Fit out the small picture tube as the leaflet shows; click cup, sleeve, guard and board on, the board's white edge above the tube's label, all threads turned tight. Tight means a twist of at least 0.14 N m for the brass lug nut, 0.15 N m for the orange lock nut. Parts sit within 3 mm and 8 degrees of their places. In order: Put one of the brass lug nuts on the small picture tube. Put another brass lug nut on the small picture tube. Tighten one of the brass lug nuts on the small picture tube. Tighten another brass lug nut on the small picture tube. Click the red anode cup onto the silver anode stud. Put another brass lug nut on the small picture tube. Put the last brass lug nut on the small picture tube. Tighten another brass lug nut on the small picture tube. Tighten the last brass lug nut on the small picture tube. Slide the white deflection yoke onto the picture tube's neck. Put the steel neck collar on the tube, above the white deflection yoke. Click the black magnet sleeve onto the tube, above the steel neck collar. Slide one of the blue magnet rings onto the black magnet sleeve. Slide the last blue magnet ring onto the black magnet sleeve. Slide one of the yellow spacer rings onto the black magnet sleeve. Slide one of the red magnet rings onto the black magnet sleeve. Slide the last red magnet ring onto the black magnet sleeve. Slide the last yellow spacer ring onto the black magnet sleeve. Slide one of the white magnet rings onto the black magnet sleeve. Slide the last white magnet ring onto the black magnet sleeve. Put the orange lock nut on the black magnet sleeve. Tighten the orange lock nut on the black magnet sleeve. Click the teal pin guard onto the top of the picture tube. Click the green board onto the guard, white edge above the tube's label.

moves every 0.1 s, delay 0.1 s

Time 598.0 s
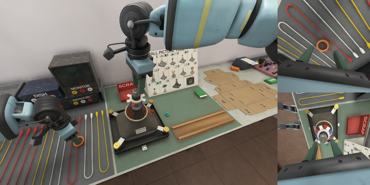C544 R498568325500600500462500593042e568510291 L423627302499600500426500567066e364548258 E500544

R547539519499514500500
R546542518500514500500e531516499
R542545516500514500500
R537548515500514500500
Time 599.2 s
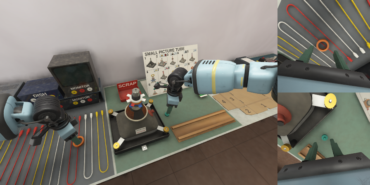C544 R540625341500600499520501598042e591538292 L423626302499600500426500567066e364548258 E500544

hold
hold
L501514499
L502526498
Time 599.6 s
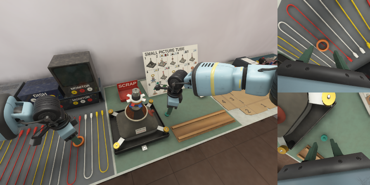C544 R541627341500600499521501598042e591539292 L423627302499600500426499567066e364548258 E500544

L502527498500499499500
L501520499
R500500500 L500512499
hold
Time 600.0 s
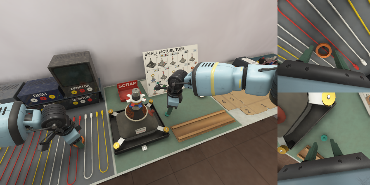C544 R541627341500600499521501598042e591539292 L424637301500600500426500567066e365553259 E500544

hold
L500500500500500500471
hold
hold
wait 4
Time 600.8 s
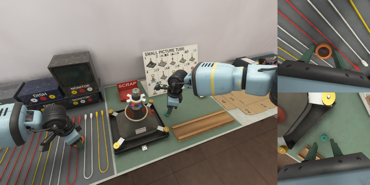C544 R541627341500600499521501598042e591539292 L424638301500600500426500567055e365553259 E500544

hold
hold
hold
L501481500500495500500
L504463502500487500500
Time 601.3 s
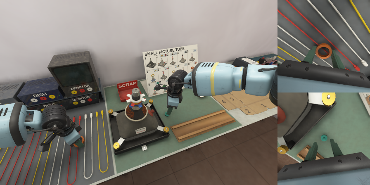C544 R541627341500600499521501598042e591539292 L424637301500600500425500566049e365553259 E500544

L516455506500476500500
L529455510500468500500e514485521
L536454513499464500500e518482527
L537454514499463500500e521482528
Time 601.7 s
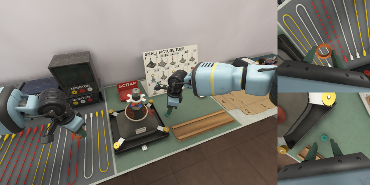C544 R541627342500600499521501598042e591539292 L433618304500600501406500533050e367548263 E500544

L538455513500463500500e524482528
L538454513500463500500e527478527
L537454513500463500500
L537454513500463500500
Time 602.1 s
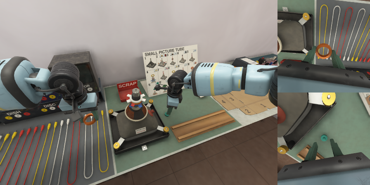C544 R541627342500600499521501598042e591540292 L449597310500600500403500477049e377539275 E500544

L537456513500463500500
L538456514500462499500
Re500499500 L541458514500462499500e539472517
L543460515500463500500
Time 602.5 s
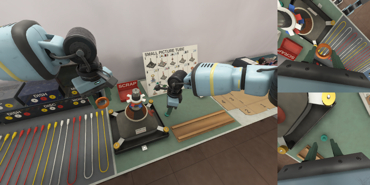C544 R541628342500600499521501598042e590539292 L466578315500600500430500428049e392529285 E500544

L545464516500463500500
L545470516500465500500
L537485513500470500500
L528498510500477499500
